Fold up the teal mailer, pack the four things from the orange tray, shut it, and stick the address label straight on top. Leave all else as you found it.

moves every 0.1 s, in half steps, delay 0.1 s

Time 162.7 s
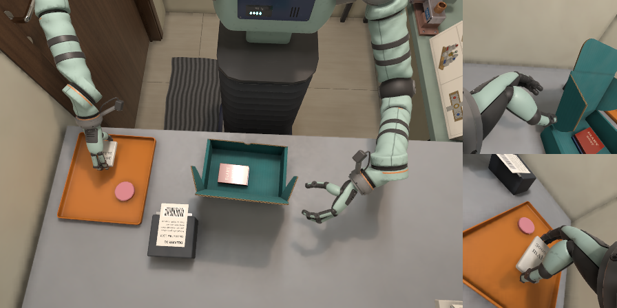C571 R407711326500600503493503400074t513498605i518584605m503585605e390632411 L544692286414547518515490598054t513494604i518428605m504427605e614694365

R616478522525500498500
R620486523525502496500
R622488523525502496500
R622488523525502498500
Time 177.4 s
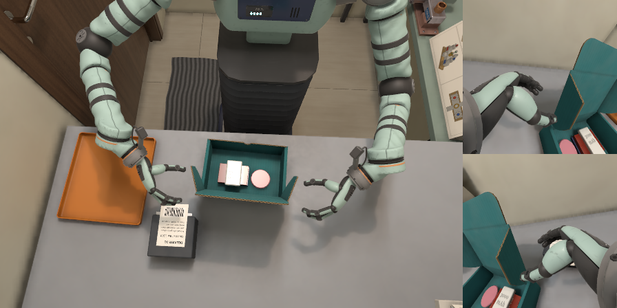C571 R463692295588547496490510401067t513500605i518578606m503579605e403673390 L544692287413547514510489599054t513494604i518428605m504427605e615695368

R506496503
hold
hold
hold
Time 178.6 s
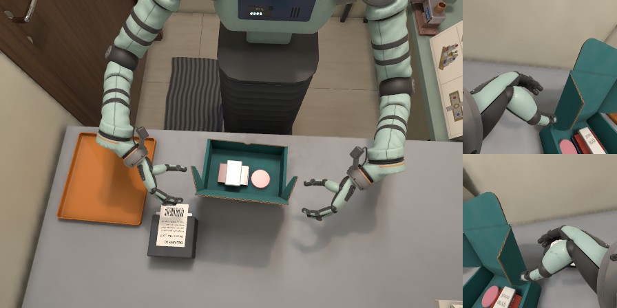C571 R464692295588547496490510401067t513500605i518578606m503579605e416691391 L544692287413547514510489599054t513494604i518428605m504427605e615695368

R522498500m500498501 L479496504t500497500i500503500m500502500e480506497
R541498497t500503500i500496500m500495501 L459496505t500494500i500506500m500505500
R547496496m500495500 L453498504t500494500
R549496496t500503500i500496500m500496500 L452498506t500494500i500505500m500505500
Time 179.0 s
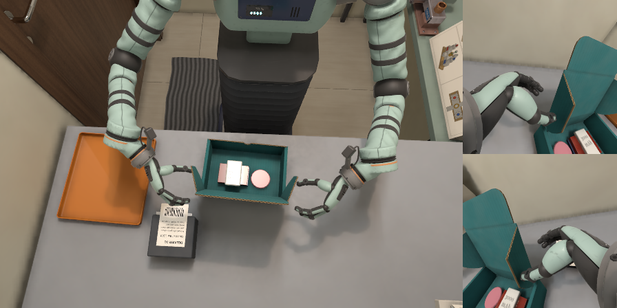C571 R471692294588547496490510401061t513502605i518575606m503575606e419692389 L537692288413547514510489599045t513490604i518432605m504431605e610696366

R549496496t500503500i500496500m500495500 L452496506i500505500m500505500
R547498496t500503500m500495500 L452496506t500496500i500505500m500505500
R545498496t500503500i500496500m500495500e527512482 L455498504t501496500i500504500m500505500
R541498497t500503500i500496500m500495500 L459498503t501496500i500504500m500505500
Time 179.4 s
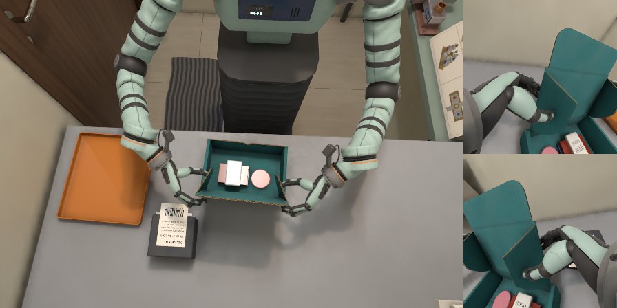C571 R480693293588547496490510401054t512504605i518572606m503570606e422693386 L528692288413547514510489599036t512486604i518437605m504436605e605697365

R533498496t501498500i500496500m500494500 L467496502t501501500i500504500m500504500
R523498496i500496500m500494500 L476498500i500504500m500505500
R519498495i500495500m500494500 L480500499i500499500m499504500
R517498495i500495500m500494500 L482498499m499504500
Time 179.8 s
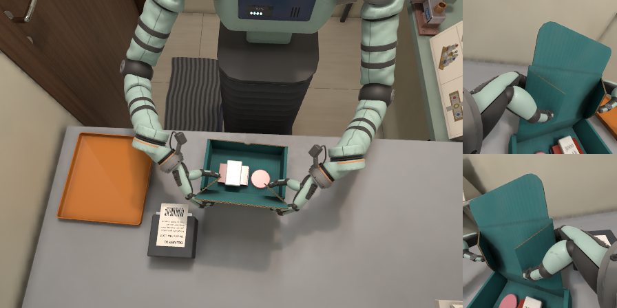C571 R487693292588547496490510401049t512502605i518566606m503563606e427695383 L520693288413547514510489599032t512487604i518441605m504443605e600697363

R511498494t501500500i500494500m500494500 L488498498m500505500
R505500495i500494500m500494500 L495498495
Ri500494500m500494500 L498498498t501498500m500499500
Ri500494500m500494500 Lt502483497i499510498m500503498
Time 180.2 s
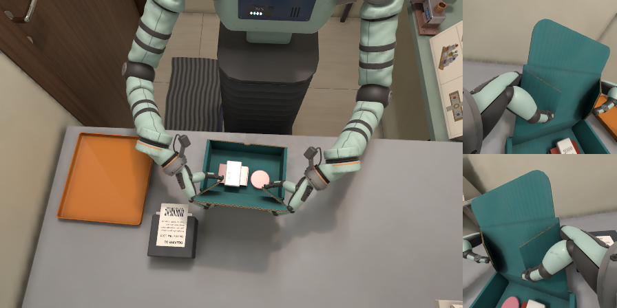C571 R488693290588547496490510401043t513501605i518559606m503555606e428695382 L519693287413547514510489599032t512487604i518439605m503446605e598697362

Ri500494500m500494500 Lt503469491i499519494m500508496
Ri500499500m500494500 Lt503475494i499515496
Rt500509500i500495498m500497498 Lt501483495i500513496m501511497
Rt501525499i499486495m500493496 Lt501488496i500513495
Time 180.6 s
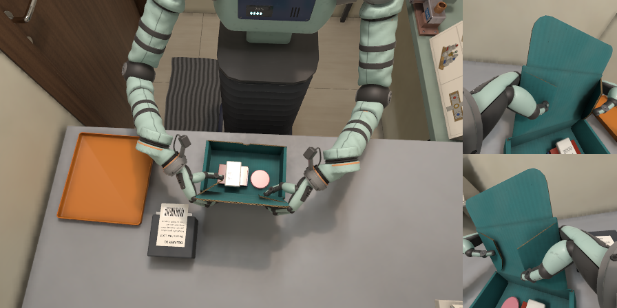C571 R488693290588547496490510401038t513502604i518554605m503550606e428695382 L519693287413547514510489599005t513468601i517450603m504452603e598697362

Rt502539493i499478490m501489493 Lt501485495i499515495m500509498
Rt503536491i499479490m501488494 Lt501483493
Rt502527489i499480490m500490496 Lt501479491i499514495m500509497
Rt502525489i498475488m500486496 Lt502477489i500516493m501511495e491504503
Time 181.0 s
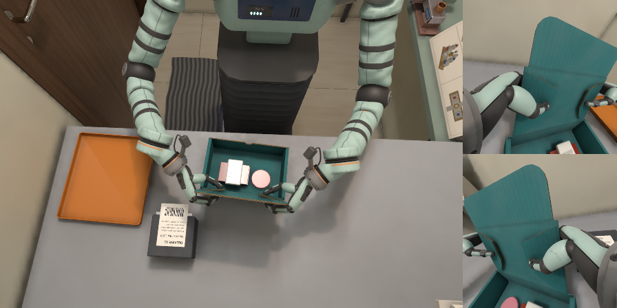C571 R488693290588547496490510401005t514525603i518543602m504542601e428695382 L518693287413547514510489599004t513470602i516453603m503454604e598697362

Ri497474487m501485495 Lt502475488i500518492m501512494e476512508
Rt503529487i497473486m502485495 Lt502473488m500513494e465516512
Rt503532485i497477487 Lt502472486e465512512
Rt503534484m501489494
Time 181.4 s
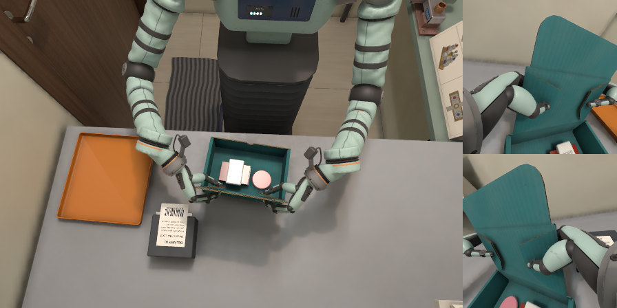C571 R488693290588547496490510401004t514520604i517537604m504536604e428695382 L519693287413547514510489599003t514471603i519454604m508455605e592700364

Lt502470484i497518490m497514492
hold
Lt503469483i497519490m498515491
hold
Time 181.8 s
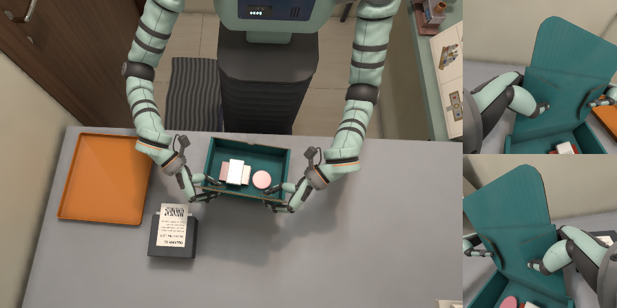C571 R488693290588547496490510401003t514521604i517537604m504536604e428695382 L519692287413546514510489599003t513470603i518454604m503455605e592700364

R505496507498500500500m501489492 L503500507496500501500
R507494528486500502500 L503498527484500501500e518516525
R508494546473500502500 L506496546471500503500e531524542
R508496546467500502500 L506498548465500504500e522528550
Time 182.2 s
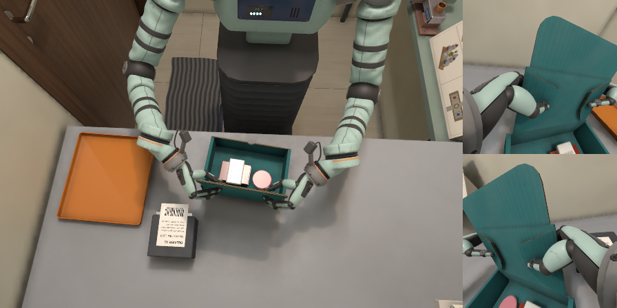C571 R488693295588547491490500401003t514520604i517537604m504536603e428698388 L519692292412547509510501599003t513470603i519454604m504455605e596703370

R506500538465500504500i497480487m501488492 L503502539465500504500i498519489m501516490e507526552
R505504531465500504500 L500506533465500504500
R505508529465500504500 L501510531465500502500
R504514535463500504500 L500516535465502502500
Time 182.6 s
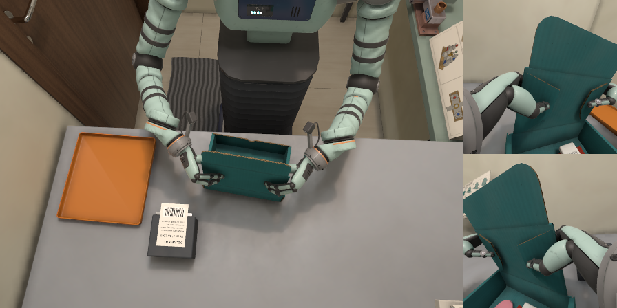C571 R490692302587545478490473404003t514520604i517537604m504536603e431704399 L520692299411545496509528596003t513470603i517454604m503455605e597708381

R503522539465500504500 L501522541465502502500
R503530539471500503500t501535484i497481488m501487491 L499530540471500503500
R500534533477500502500 L498534534479500503500t504470484m502517489
R497530520487502502500 L495528519488500500500i499517491m502518488
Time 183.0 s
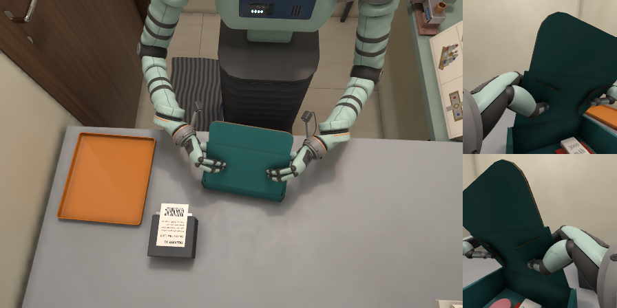C571 R491696311586540468491451413004t511520604i517536603m504537604e431706411 L522697308409540487509549587003t510471603i517456603m503454605e603710391

R497520508496500501500t504535484i498484490m502484489 L495518507494500499500
Lt507467482i499513493
R498510498t506534484m502482487
hold
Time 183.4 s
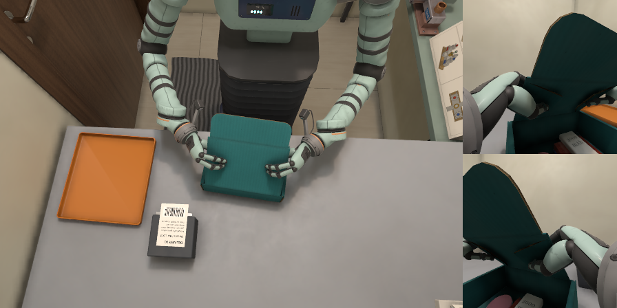C571 R491697312586539466490448415004t510520604i517536603m504539605e432707413 L521698309409540485509552585003t510471603i518457603m503454605e605710392

R498510498504500503500
Li498512494m501520488
hold
Rt507535484i498485491m502481486 Lt505476490i498509496m501514492
L496506497t501493498i499503499m500504498
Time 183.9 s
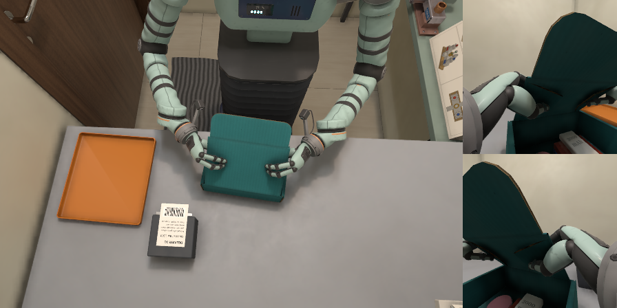C571 R491697312585539465490448415004t510520604i517535603m504539605e432707413 L521698309409540485509552585004t510472603i519457603m503454605e605710392

Lt500501500i499499500m500499500
L499506496t500501500i500499500
Ri498486491m502480485 L501506496t500502500i500498500m500498500
Lt500502500i500498500m500498500
L506502499t501505500i500493500m500493500
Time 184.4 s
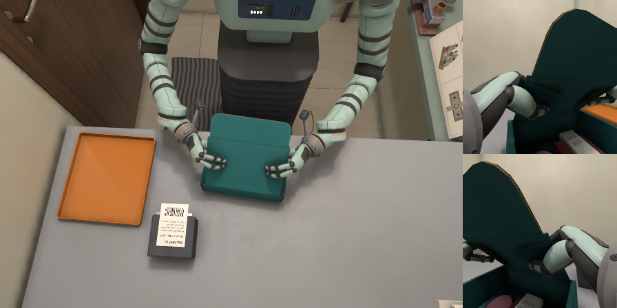C571 R491698312585539465490448415004t510520604i517535603m504538604e432707413 L522699309409540486509551585011t510475604i519454604m503450606e606710392

L529500497t502507500i500488501m500490499
Rt508535484i498487492m502480484 L550500494t503506500i499487501m500491499e551482499
L558500494i499494501m500496500
L556498493t502501501m500500501
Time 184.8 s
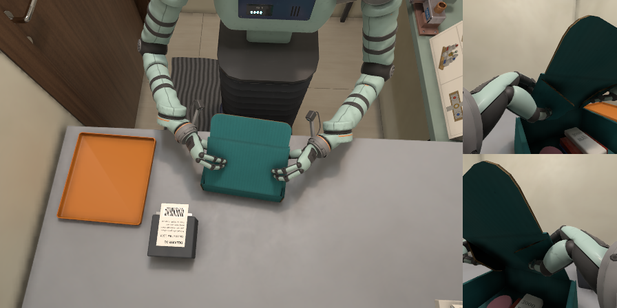C571 R491697312585539466490448415004t511520604i517536603m504538604e432707413 L528700308410540486509551585028t511482604i519443605m503441605e612707392

L553490487t501499501
Ri498487493m503479483 L546482480t500497500m500501500
L529472471
L512466466
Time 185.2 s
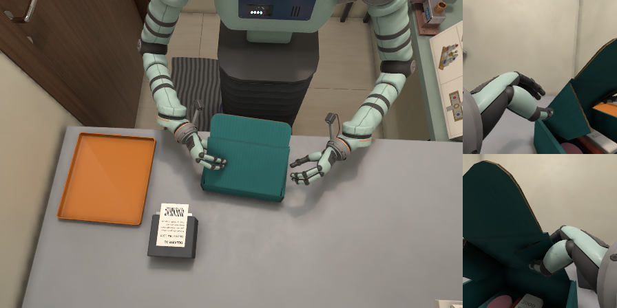C571 R491697312585539466490448415004t511520604i517536603m504539604e432707413 L540697305410540486509551585028t513481604i518441605m503441605e624700388

L504474474
L500484488
L499492496
hold
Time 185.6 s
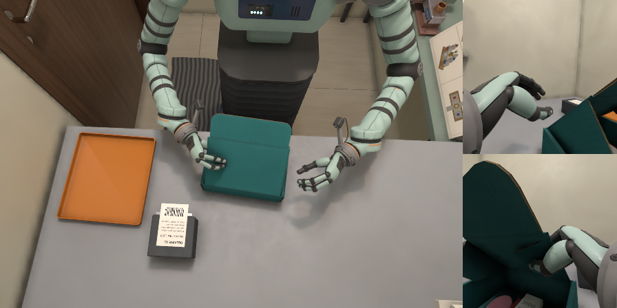C571 R491697312586539466490448415004t511520604i517536603m504538604e432707413 L542693300410540486509551586027t513480604i518441605m503441605e625698385

hold
Rt509535484i498488493
hold
L496500497
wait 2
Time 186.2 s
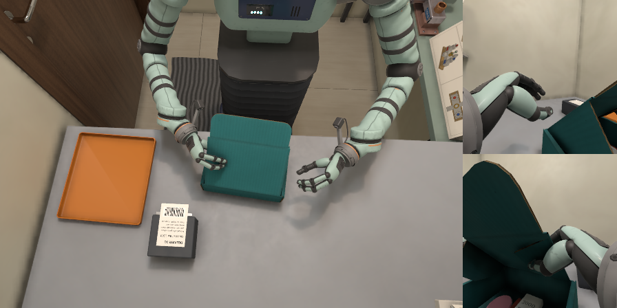C571 R491697312586539466490448415004t511520604i517536603m504538604e432707413 L541693300410540486509551585027t513480604i518441605m503441605e625698384

Ri498489494 L498498498
hold
hold
L492474511501510480500t500496500i500504500m500505500
L488448520503518458500
